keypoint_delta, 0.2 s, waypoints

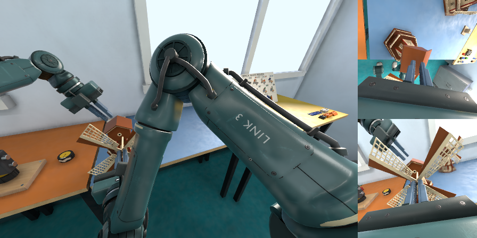R -177 284 268, -37 1 93, 93 1 37, 6. L -274 217 400, 46 86 20, 79 -50 34, 12. Base. Camera 449, 0 50 87, 100 0 0

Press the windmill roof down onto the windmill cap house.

R495502498502497501492497497 L500500500 B500500500
